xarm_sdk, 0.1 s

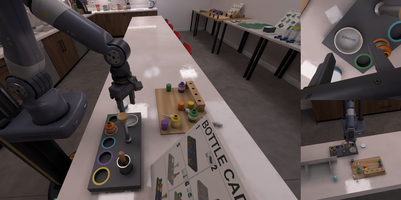R 441 -71 138, -1 -1 -100, -51 -86 1, 61. Base. Camera 527 -490 508, 2 77 -63, 100 -6 -4
arm.set_servo_cartesian([440.7, -71.0, 138.4, 179.4, 0.1, -30.6])
arm.set_gripper_position(469)
base.move(0.0, 0.0, 0.0)

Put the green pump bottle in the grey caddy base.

arm.set_servo_cartesian([492.3, -58.8, 138.0, 179.8, 0.3, -31.6])
base.move(0.0, 0.1, 0.0)
